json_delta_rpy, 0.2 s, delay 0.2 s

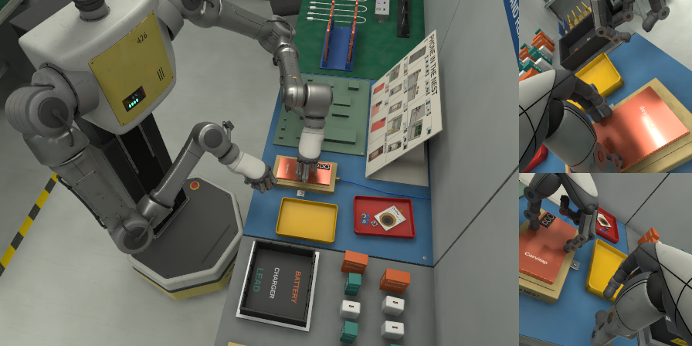R 440 42 875, 11 2 -99, 98 15 11, 9, tips 17 33 122, 18 69 123, 7 47 80, -11 43 71. L 513 180 849, 1 0 -100, -35 94 0, 51, tips 13 -18 134, 25 -85 135, 7 -86 135, -11 -43 71. Base. Camera 821 -462 1860, -34 45 -82, 84 53 -6

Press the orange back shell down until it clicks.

{"left": {"position": {"x": -0.2, "y": 0.2, "z": -3.1}, "grip": 0.60, "thumb": {"thumb_x": -0.1, "thumb_y": 1.8, "thumb_z": -0.2}, "index": {"index_x": 0.9, "index_y": -2.0, "index_z": 0.5}, "middle": {"middle_x": 0.0, "middle_y": -1.4, "middle_z": 0.5}}}
